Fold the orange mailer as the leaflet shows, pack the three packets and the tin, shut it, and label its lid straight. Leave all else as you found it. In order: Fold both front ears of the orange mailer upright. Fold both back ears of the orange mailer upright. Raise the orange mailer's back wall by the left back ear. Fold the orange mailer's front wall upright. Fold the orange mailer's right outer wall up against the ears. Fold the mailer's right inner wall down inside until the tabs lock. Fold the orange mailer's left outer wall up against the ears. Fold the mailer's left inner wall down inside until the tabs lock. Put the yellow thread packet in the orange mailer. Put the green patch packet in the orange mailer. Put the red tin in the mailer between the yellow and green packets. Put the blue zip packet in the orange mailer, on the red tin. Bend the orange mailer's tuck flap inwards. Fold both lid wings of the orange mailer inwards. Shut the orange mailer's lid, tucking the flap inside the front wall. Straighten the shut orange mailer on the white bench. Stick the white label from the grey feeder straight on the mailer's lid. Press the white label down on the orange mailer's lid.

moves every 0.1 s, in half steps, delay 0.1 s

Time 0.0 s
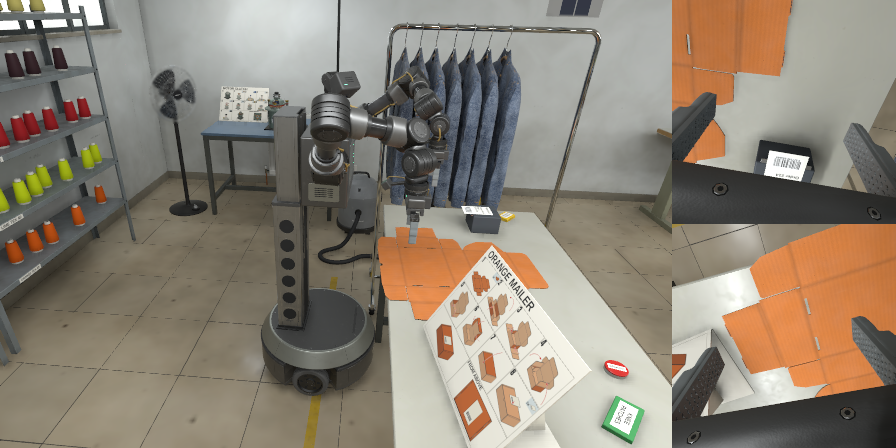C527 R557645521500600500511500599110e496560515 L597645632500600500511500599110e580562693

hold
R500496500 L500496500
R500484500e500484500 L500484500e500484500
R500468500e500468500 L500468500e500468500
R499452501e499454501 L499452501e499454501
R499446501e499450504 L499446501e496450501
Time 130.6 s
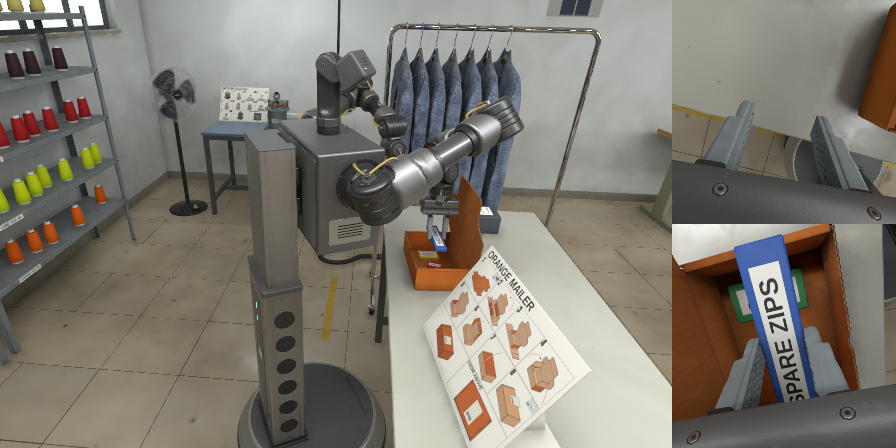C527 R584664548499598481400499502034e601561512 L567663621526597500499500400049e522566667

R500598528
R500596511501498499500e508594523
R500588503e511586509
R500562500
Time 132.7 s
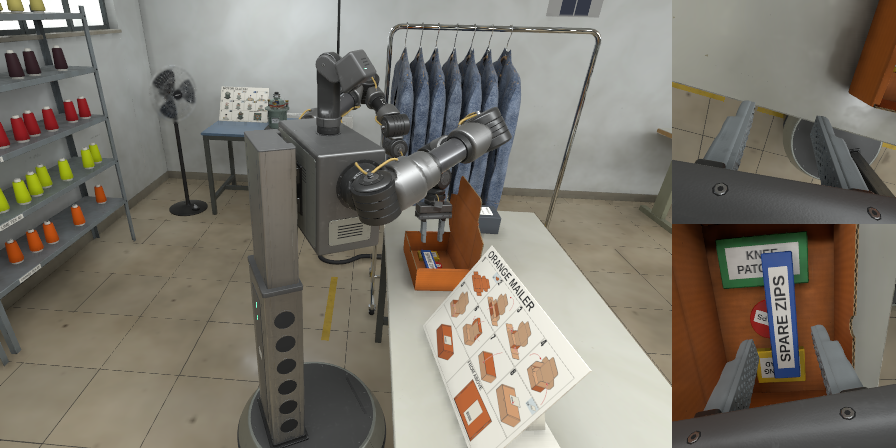C527 R582668556504598483403500475049e596563520 L562661614514599500499500400049e529562660

R483458508500438500500 L485494479500500508500
R490472504500460500500 L492496486498500507500
hold
hold
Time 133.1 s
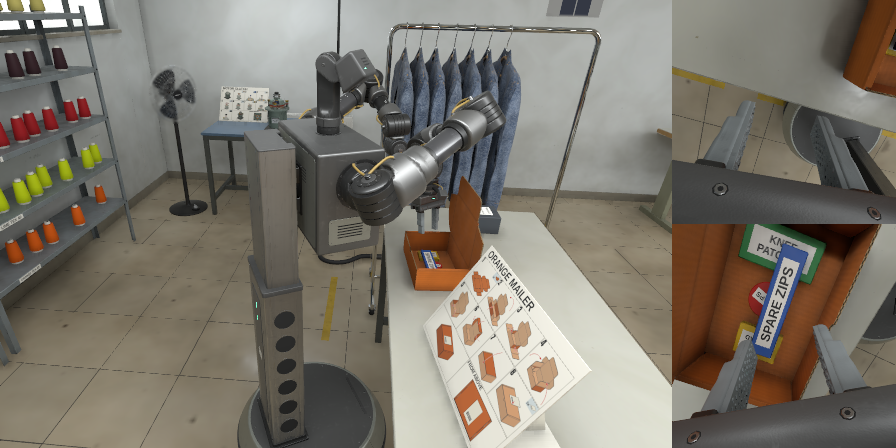C527 R579661557510598486418500443049e593557521 L559660610509600500499500400049e531560658

hold
hold
hold
hold
L500500497
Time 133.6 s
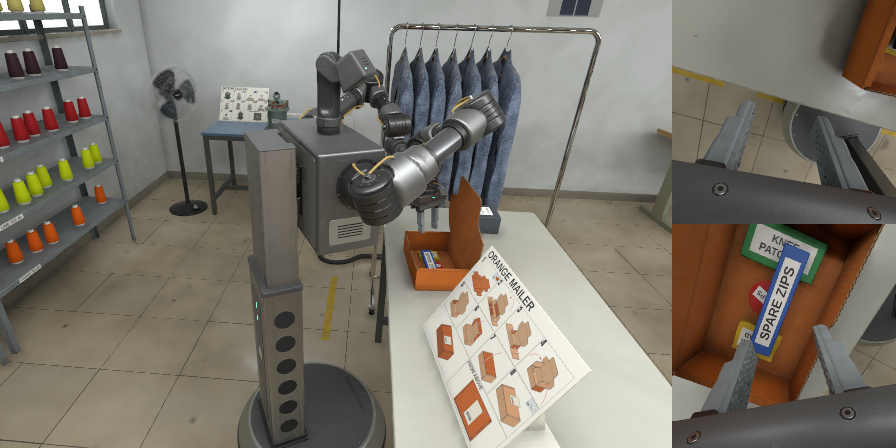C527 R579661557510598486418500443049e593557521 L560660610509600500499500400049e531561658

hold
hold
hold
hold
R499500501 B499500496
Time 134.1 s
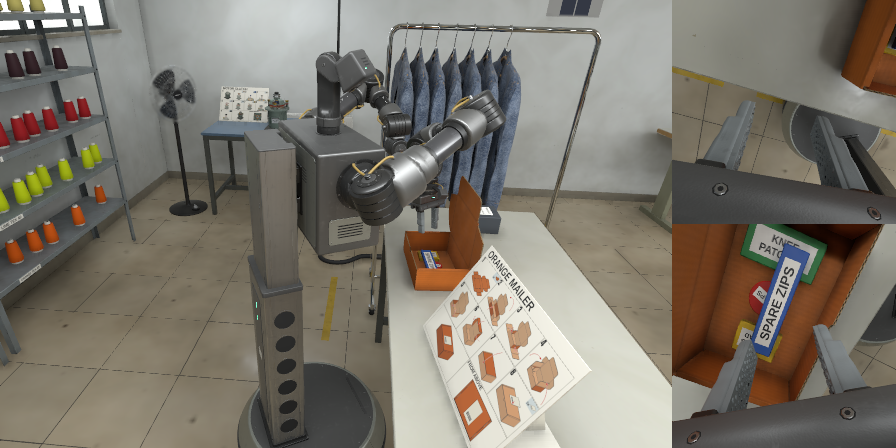C527 R579661557510598486417500443049e593557521 L560660610509600500499500400049e532561658

B497500489
B495500480
B493500472
R500500494 B491500464
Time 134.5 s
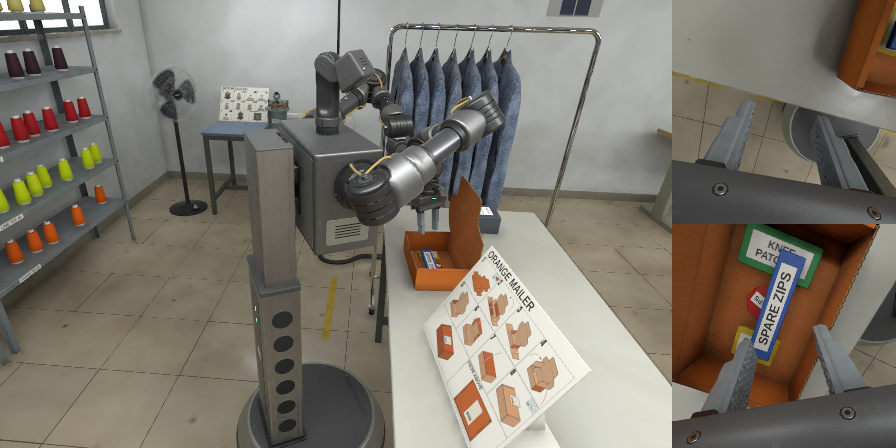C527 R579661555509598485416500446049e592557518 L561660607508600499496500400049e535561656

L500498497 B489500457
L500500497 B488501450
B486501444
B485501439
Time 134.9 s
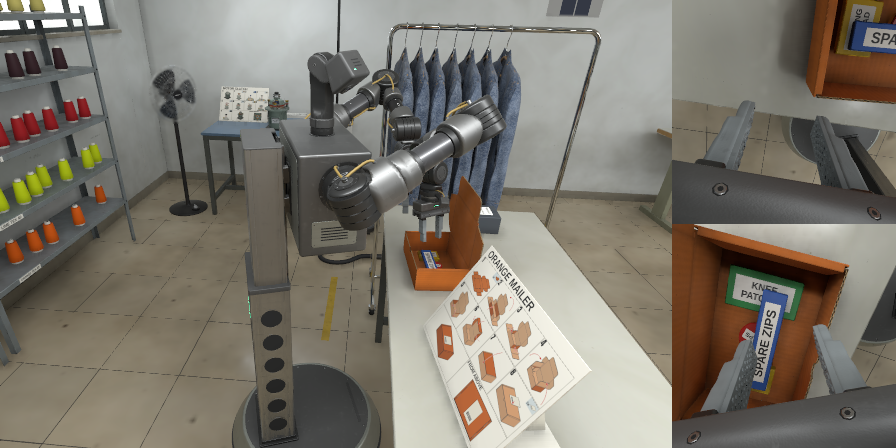C527 R578661538507598484409500459049e584557497 L568660593508600498482500402049e551561643

B483501433
R499498499 L499498499 B482501429
B481501425
B481502422
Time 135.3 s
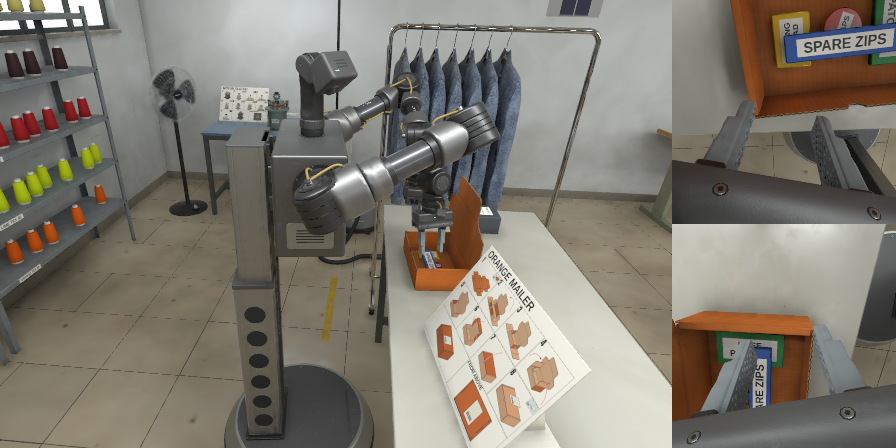C527 R572661516504598483402500479049e569557474 L574660572508600497462500408049e568561624

B480502419
B480502420
L500500500 B479502419
B479502417
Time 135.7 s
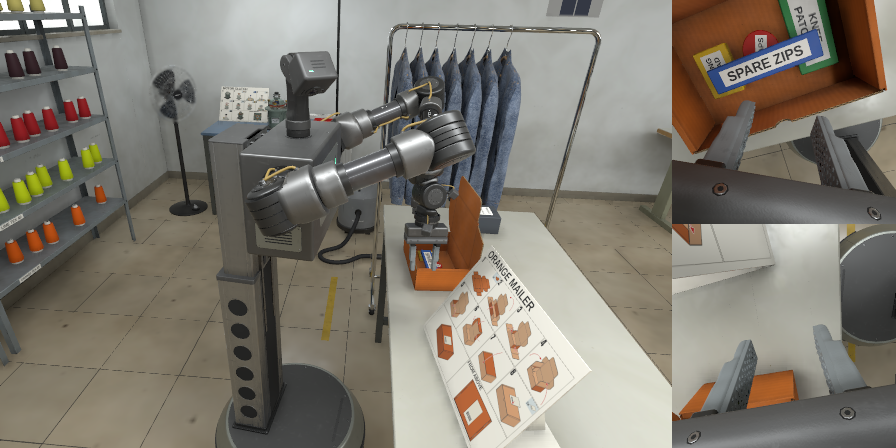C527 R562661495500598483400500500049e553557457 L575660549507600495443500418049e579561604

B480502420
B480502421
L500500500 B481502423
B482502427
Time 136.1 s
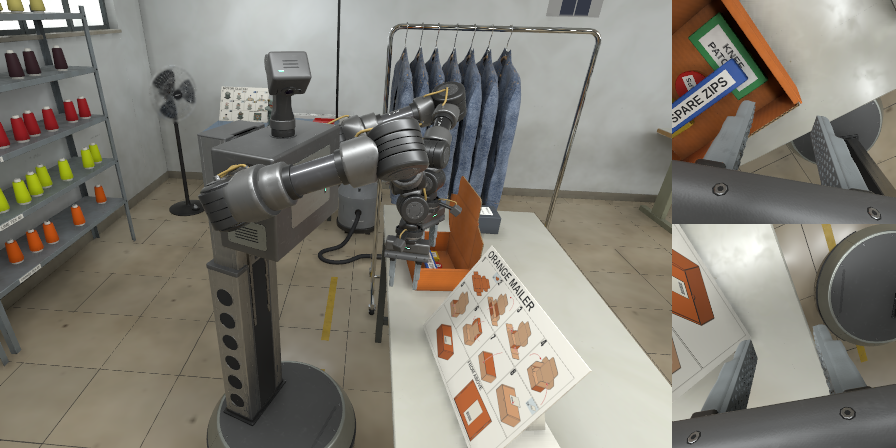C527 R544661474496598483403500525049e526557440 L571660523505600494424500435049e588561576

B483501432
B484501436
B485501440
B486501445
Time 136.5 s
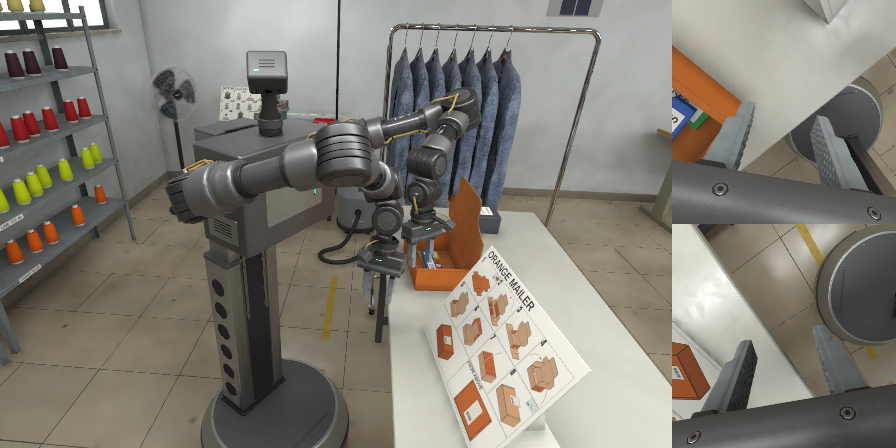C527 R523661459492598485412500547049e495557429 L560660501504600492411500454049e590561545

B488501453
L500500503 B491501461
B493501468
B494501475
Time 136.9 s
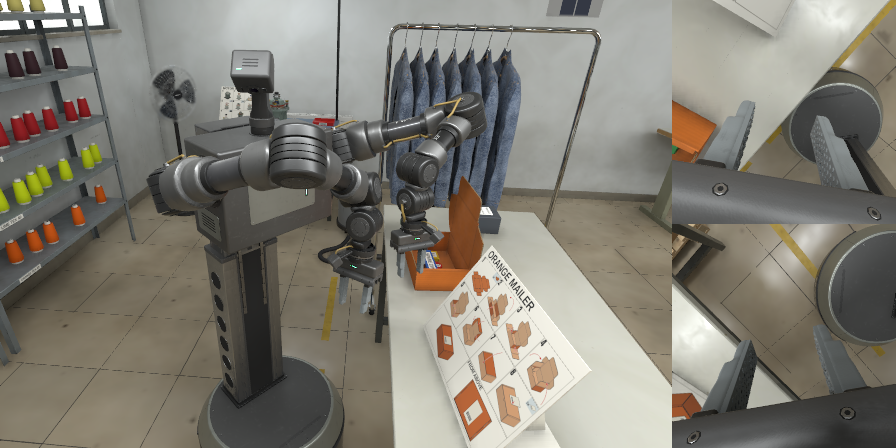C527 R510661453490598486419500558049e479557427 L552660489503600492406500466049e588561530

R503500500 B496501483
R501500501 L501498501 B498501491
B499501500
B500501509
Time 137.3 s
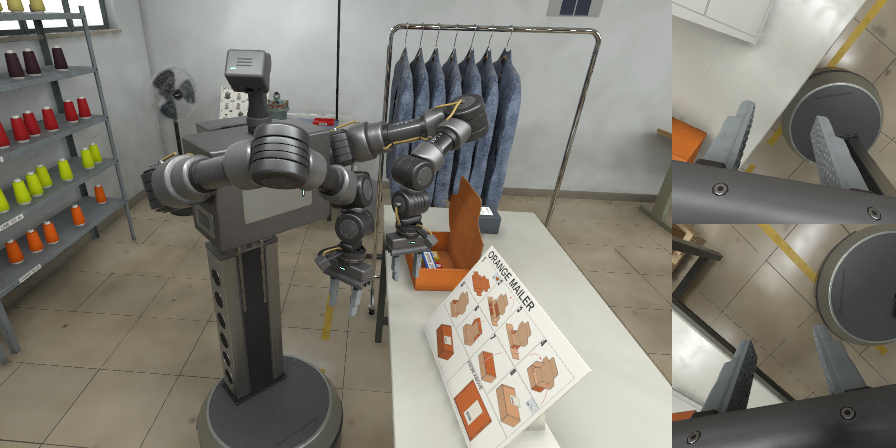C527 R506661452489598486421500562049e475557427 L549660486503600492404500470049e587560527

B501501519
B500501528
R501500501 L500500503 B500501537
B500501546
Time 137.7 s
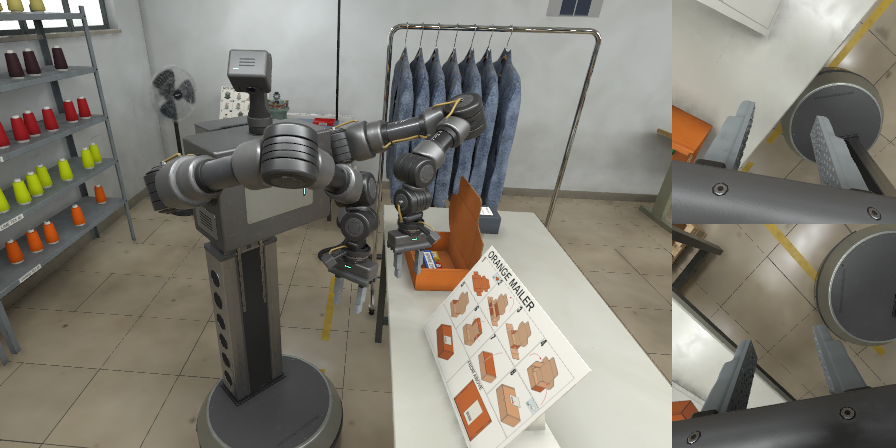C527 R511661456490598486417500556049e484557430 L553660493503600492407500464049e587560539

R501498504499498501500 B500501554
L501500501 B500501561
B500501567
L500500503 B499501572
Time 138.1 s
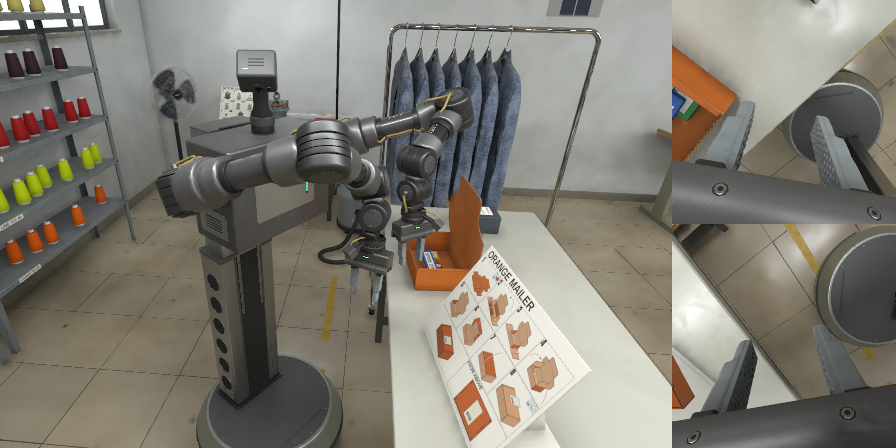C527 R521661467492598484410500543049e497557437 L557660509504600493413500451049e585560557

B499501576
B499501580
B500501580
L500500500500498500500 B500501581
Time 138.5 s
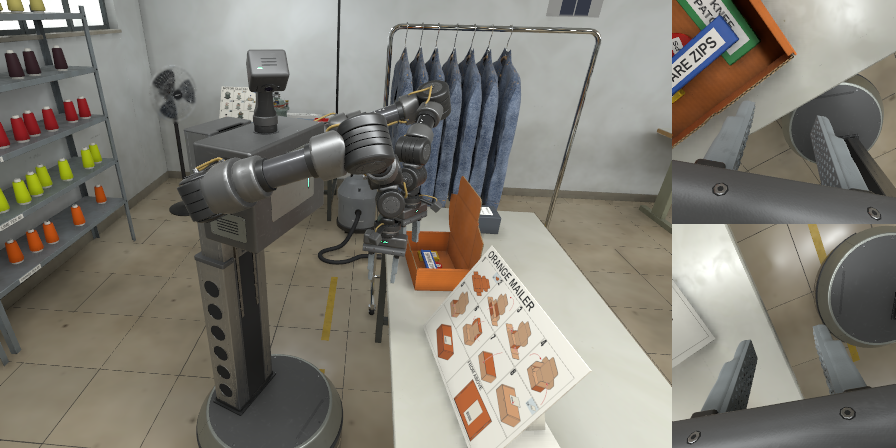C527 R535661489496598482402500518049e522557457 L559660540506600494428500430049e572561597

R500500500 B499501580
R500500500 B499501579
B499501577
B499501573
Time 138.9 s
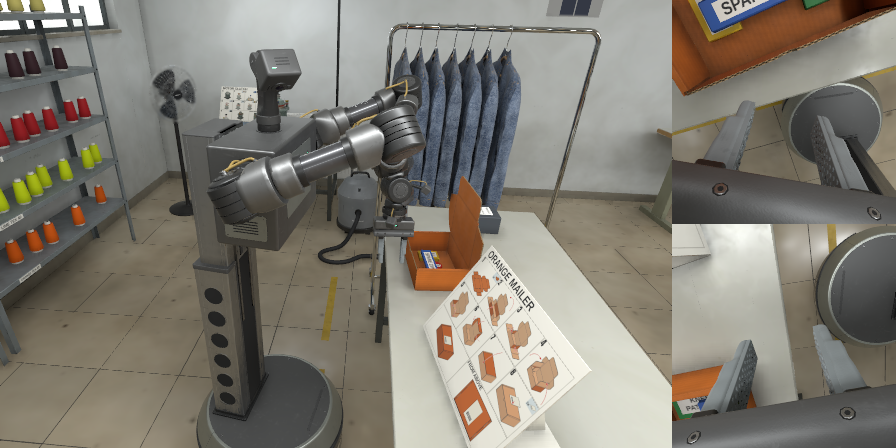C527 R543661513501598482400500494049e538557478 L554660568507600495448500415049e553561626

B499501568
B499501562
B499501554
B499501548
